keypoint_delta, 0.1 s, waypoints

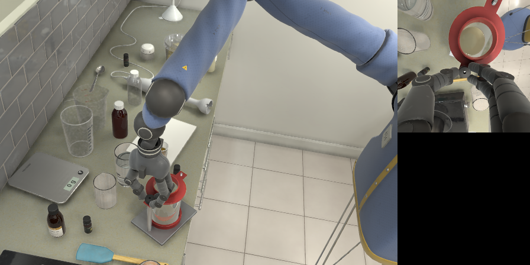R -60 945 790, 0 100 -1, 94 -1 -34, 18, tips 0 -21 177, 15 19 178, -15 19 178. Base. Camera 2022, 6 66 75, 100 -8 0

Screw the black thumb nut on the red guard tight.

R500501500517500494482501506t500531485i500477490m500476490 B500501500
